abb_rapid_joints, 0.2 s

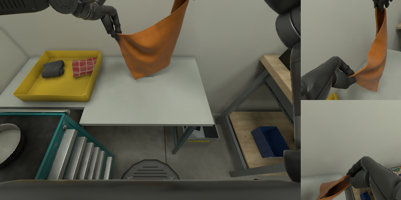R joints 107 17 -74 74 52 -107 82, 598 -119 376, 18 1 -98, 80 -59 14, 0, tips 14 40 125, 21 53 126, 4 52 126, -12 47 122, -27 49 110. L joints 125 40 -124 94 100 -32 33, 574 132 247, 8 -24 -97, -91 37 -17, 0, tips 16 -37 126, 22 -51 126, 4 -51 126, -13 -47 122, -28 -49 109. Torso joints 329. Base. Head 0 55. Camera 74 1 528, 56 0 -83, 0 -100 0
T_ROB_R: MoveAbsJ [107.4,17.5,-73.6,74.2,52.1,-106.9,81.7], vmax, fine, tool0;
T_ROB_R: g_MoveTo 0.0;
T_ROB_R: Set_thumb [14.2,39.7,124.9];
T_ROB_R: Set_index [20.9,53.4,126.3];
T_ROB_R: Set_middle [4.1,51.8,126.5];
T_ROB_R: Set_ring [-12.5,47.1,121.8];
T_ROB_R: Set_little [-27.1,49.1,109.5];
T_ROB_L: MoveAbsJ [124.9,40.3,-123.6,94.1,100.5,-32.4,33.4], vmax, fine, tool0;
T_ROB_L: g_MoveTo 0.0;
T_ROB_L: Set_thumb [16.2,-37.1,125.6];
T_ROB_L: Set_index [21.9,-50.9,125.8];
T_ROB_L: Set_middle [4.4,-51.4,125.8];
T_ROB_L: Set_ring [-12.6,-46.9,121.6];
T_ROB_L: Set_little [-27.6,-49.3,108.7];
Set_torso [328.6];
Set_base [0.0,0.0,0.0];
Set_head [0.1,55.0];

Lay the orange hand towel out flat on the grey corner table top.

T_ROB_R: MoveAbsJ [105.1,13.5,-78.4,68.8,48.7,-109.9,87.1], vmax, fine, tool0;
T_ROB_R: Set_thumb [15.2,49.2,122.0];
T_ROB_R: Set_index [20.9,44.6,123.4];
T_ROB_R: Set_middle [4.6,47.3,123.9];
T_ROB_R: Set_little [-27.0,49.1,109.5];
T_ROB_L: MoveAbsJ [127.5,41.4,-124.2,92.5,96.0,-32.3,32.3], vmax, fine, tool0;
T_ROB_L: Set_thumb [16.4,-56.0,118.8];
T_ROB_L: Set_index [20.5,-41.0,122.1];
T_ROB_L: Set_middle [4.7,-46.1,123.0];
T_ROB_L: Set_ring [-12.6,-46.8,121.6];
T_ROB_L: Set_little [-27.5,-49.2,108.7];
Set_torso [329.5];
Set_base [0.1,0.0,0.0];
